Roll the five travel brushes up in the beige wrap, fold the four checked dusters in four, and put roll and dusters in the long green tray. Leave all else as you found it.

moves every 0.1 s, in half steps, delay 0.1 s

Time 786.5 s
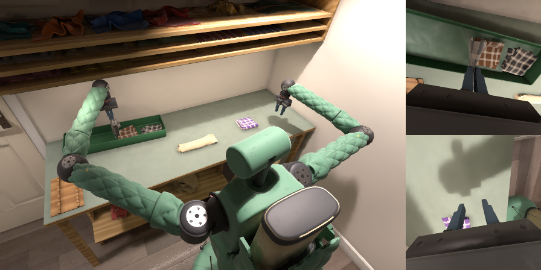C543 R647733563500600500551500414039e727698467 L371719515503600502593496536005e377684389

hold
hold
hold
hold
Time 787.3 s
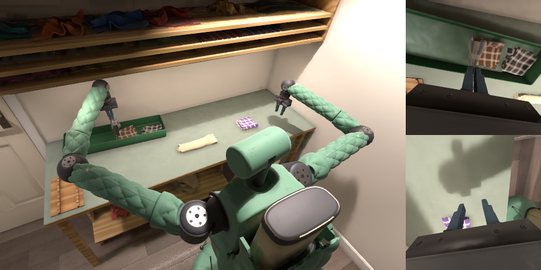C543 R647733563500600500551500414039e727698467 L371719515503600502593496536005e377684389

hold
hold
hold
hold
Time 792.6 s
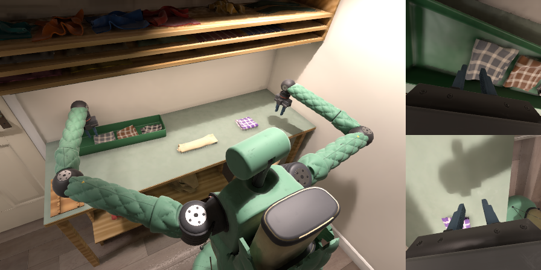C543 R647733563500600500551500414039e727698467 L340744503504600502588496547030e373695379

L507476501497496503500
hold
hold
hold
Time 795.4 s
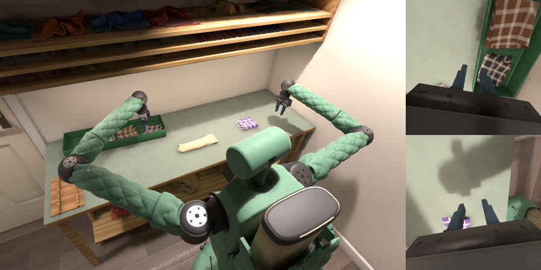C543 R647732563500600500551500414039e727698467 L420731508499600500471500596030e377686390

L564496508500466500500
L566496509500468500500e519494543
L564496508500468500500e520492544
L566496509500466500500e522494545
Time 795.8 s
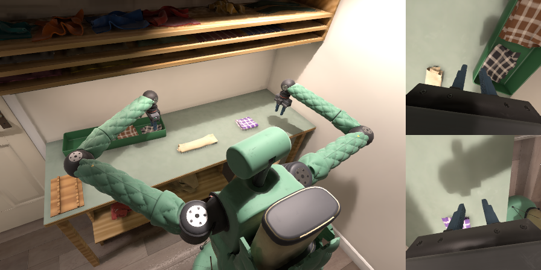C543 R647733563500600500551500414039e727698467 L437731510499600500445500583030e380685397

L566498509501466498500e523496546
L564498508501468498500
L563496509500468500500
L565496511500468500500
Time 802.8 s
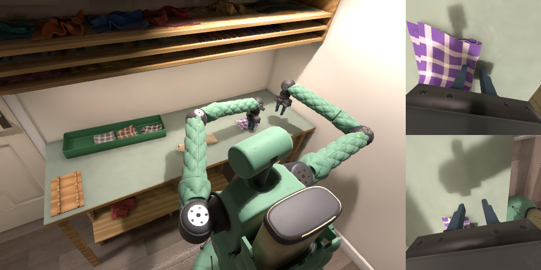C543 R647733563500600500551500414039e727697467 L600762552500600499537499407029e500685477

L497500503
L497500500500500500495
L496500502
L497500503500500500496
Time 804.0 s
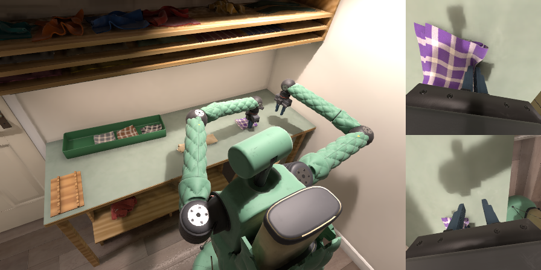C543 R647733563500600500551500414039e727697467 L599762555500600500537500407005e500686477

hold
hold
L498500499500500500508
hold
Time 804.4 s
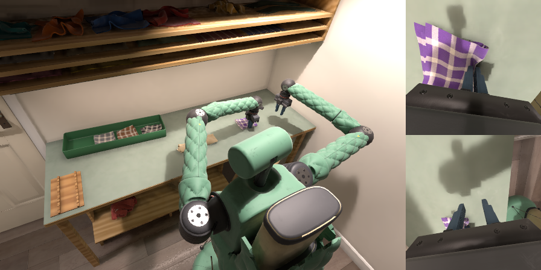C543 R647733563500600500551500414039e727698468 L599762555500600500537500407005e500685477

hold
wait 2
L497488500
L493476502500502500500
L492466503
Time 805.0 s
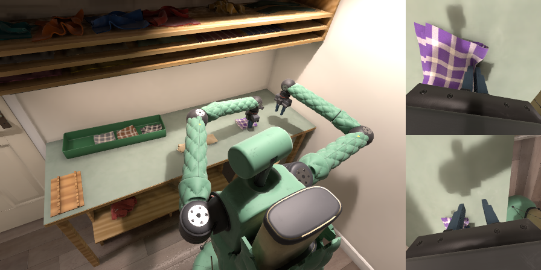C543 R647733563500600500551500414039e727698468 L599761555500600499537499407005e501685476

L490460502500502500500
L489458504500504500500
L486456507500504500500
L482452511500504500500
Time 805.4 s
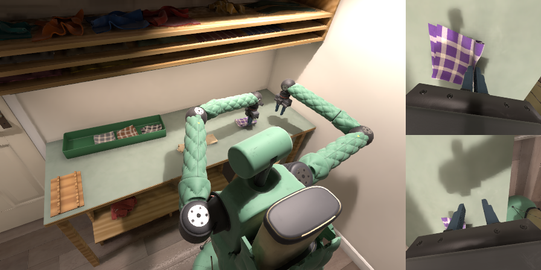C543 R647733563500600500551500414039e727698467 L597754557500600499535499406005e499682476

L480450514500506500500e515486497
L476446516502506501500e513488498
L476446516502506501500e513492498
L474448512500506500500e510494498
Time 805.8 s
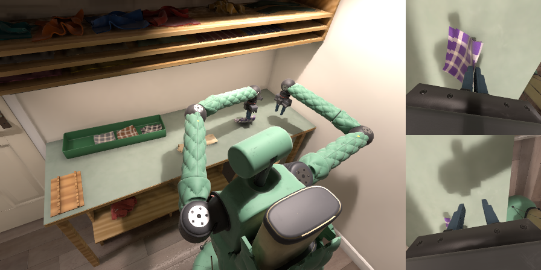C543 R647733563500600500551500414039e727697467 L593743560500600500531500405005e498677475

L474448509500508500500e508490497
L469448502500512500500
L464446496500514500500
L455446491500514500500
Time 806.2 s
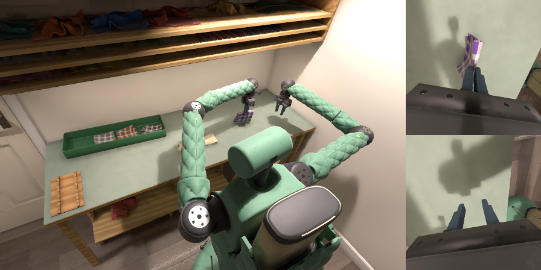C543 R647733563500600500551500414039e727698467 L587732563500600500525500403005e495671474

L449444485500516500500
L443448483500516500500
L439450479500514500500e459484489
L434458478500514500500e455484488
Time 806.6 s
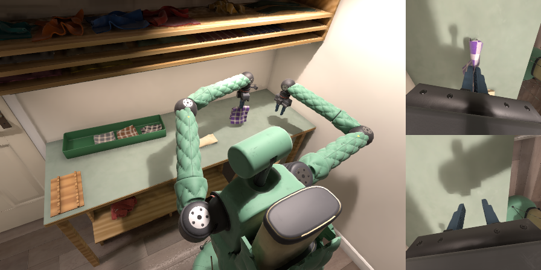C543 R647733563500600500551500414039e727698467 L576721561500600500513500401005e484666472

L433466477498516499500e454494489
L430474477498516499500e451502490
L429482479500518500500e451506490
L425488477499520502500e449504485
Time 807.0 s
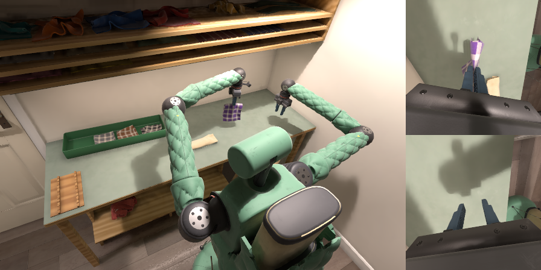C543 R647733563500600500551500414039e727698467 L561714556501600500502500400005e470662467

L421488475499520502500
L417488474500520500500
L421490475500518500500
L449494483500512500500
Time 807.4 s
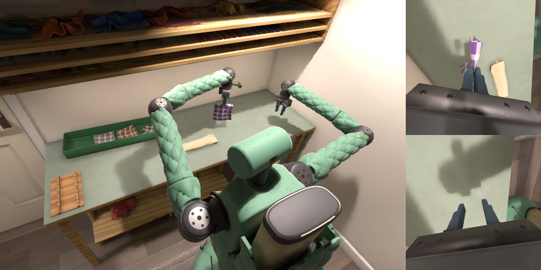C543 R647733563500600500551500414039e727698467 L544712552500600500486500401005e454661462

L485496493
hold
hold
hold
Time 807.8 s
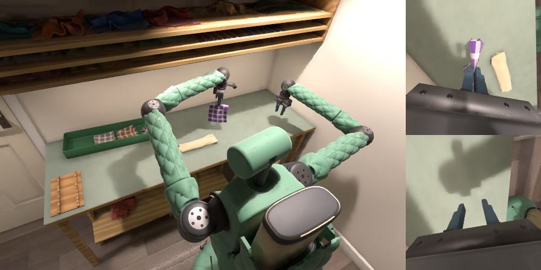C543 R647733563500600500551500414039e727698467 L538712550500600500481500402005e448662460

hold
hold
hold
L500498497
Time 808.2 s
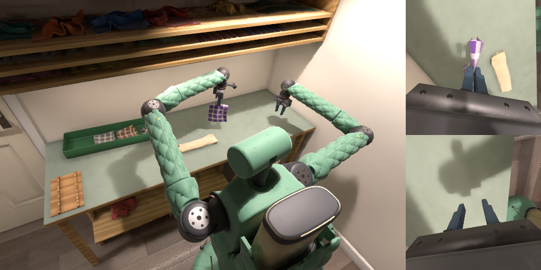C543 R647733563500600500551500414039e727698467 L537712550500600500481500402005e448662459

hold
hold
hold
hold
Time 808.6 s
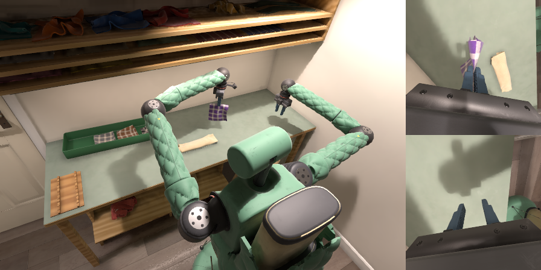C543 R647733563500600500551500414039e727698467 L538712550500600500481500402005e448662459

hold
hold
hold
hold
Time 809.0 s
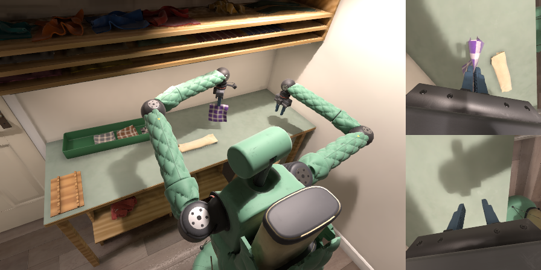C543 R647733563500600500551500414039e727698467 L538712550500600500481500402005e448662459

hold
hold
hold
hold
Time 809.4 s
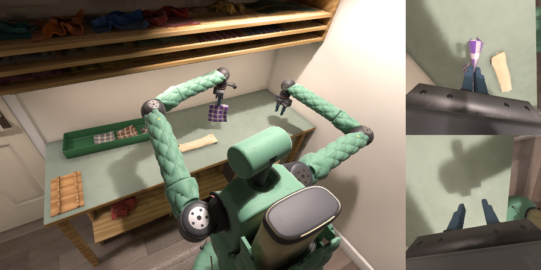C543 R647733563500600500551500414039e727698467 L538712550500600500481500402005e448662459

hold
hold
hold
hold
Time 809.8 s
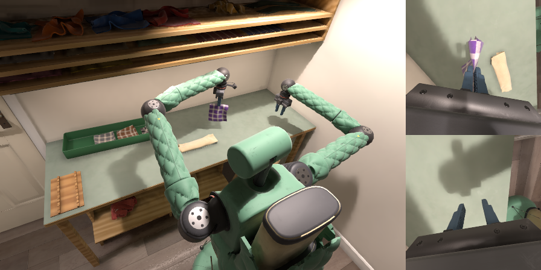C543 R647733563500600500551500414039e727698467 L538712550500600500481500402005e448662459

hold
hold
L458494485500510500500e480506493
L417492474500518500500e446508474
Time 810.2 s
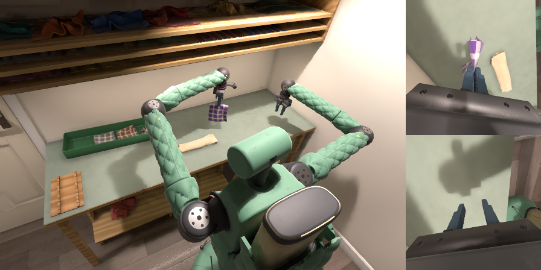C543 R647733563500600500551500414039e727698467 L538712550500600500481500402005e448662459

L398490468498520499500e432512466
L398492465498522499500e435514465
L400492467500522500500
L403494469499520502500
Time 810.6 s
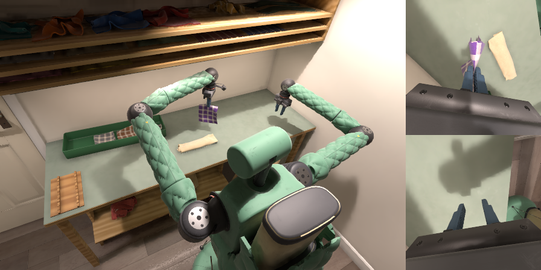C543 R646732563500600500551500414039e727698467 L517711544500600500466500406005e432662450

L400494469499520502500
L395494468500520500500e441516458
L398494468500520500500e447512457
L398492468500520500500e448510453
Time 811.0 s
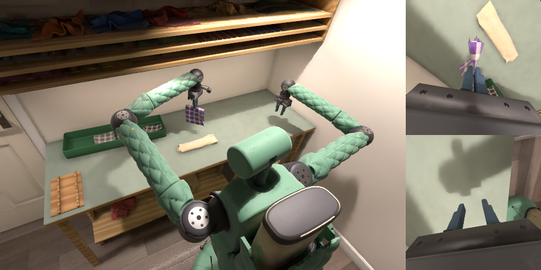C543 R647733563500600500551500414039e727698467 L495710538500600500452500412005e416665439

L404496471500520500500
L403496472500520500500
L404498473499518502500
L404496473499514502500e464512459
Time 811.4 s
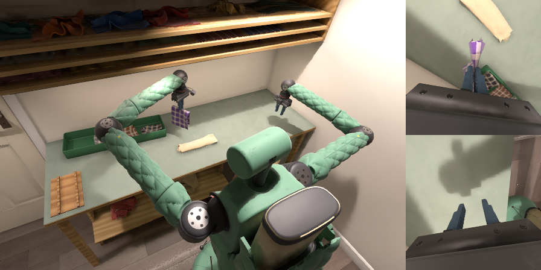C543 R647733563500600500551500414039e727698467 L473710532500600500439500421005e403667427

L402496474500512500500e466510457
L397496472500512500500e466514457
L395498476500512500500e470516461
L393498477500512500500e472518462
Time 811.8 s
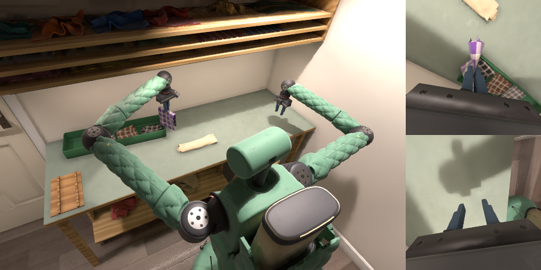C543 R647733563500600500551500414039e727698467 L451710527500600500431500428005e393670415

L395498476500512500500e475516465
L393496477500512500500e477512465
L393498477500510503500
L393498477500510503500
